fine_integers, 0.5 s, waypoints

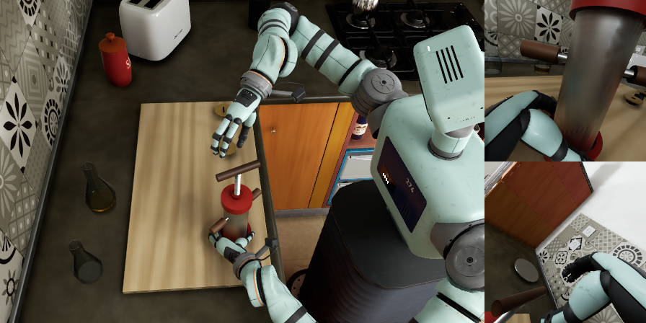R 473 -77 1241, 32 33 -89, 67 59 46, 60, tips 13 3 105, 18 75 105, 3 77 105. L 467 -50 946, -35 -77 -54, -91 42 -1, 71, tips 15 6 105, 17 -77 106, 4 -79 106. Base. Camera 595 449 1868, -17 -60 -78, -97 22 4
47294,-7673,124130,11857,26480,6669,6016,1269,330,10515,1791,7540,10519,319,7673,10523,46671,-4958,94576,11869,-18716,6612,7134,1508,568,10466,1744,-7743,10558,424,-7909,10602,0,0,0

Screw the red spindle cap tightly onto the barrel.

45649,-5389,121103,10302,26053,6546,6439,1269,82,10435,1786,7835,10545,319,7771,10523,46670,-5005,94197,12043,-18660,6615,5636,1307,-3615,10362,1628,-4757,10257,347,-6388,10433,3,26,3
